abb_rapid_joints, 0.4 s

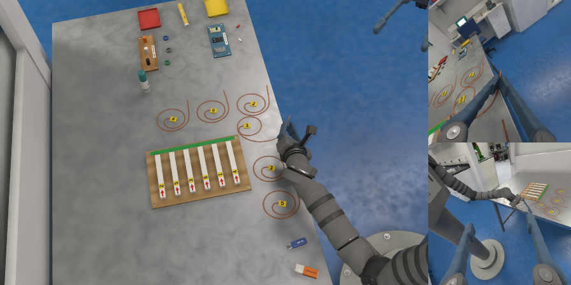R joints -6 49 35 122 -97 116 -82, 349 -306 286, 17 89 -43, 98 -21 -6, 124. L joints 23 11 -37 87 -134 50 -95, 585 -94 12, 41 -81 -42, -80 -10 -59, 0. Camera 340 752 1326, 28 -45 -85, -91 -42 -8
T_ROB_R: MoveAbsJ [-5.6,49.1,35.1,122.3,-96.7,115.7,-81.6], vmax, fine, tool0;
T_ROB_R: g_MoveTo 124.0;
T_ROB_L: MoveAbsJ [23.0,10.8,-36.6,86.9,-133.6,50.4,-95.3], vmax, fine, tool0;
T_ROB_L: g_MoveTo 0.0;

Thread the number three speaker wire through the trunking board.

T_ROB_R: MoveAbsJ [-5.5,49.1,35.1,122.2,-96.7,115.7,-81.7], vmax, fine, tool0;
T_ROB_L: MoveAbsJ [23.5,10.5,-36.9,86.3,-134.1,51.1,-94.7], vmax, fine, tool0;
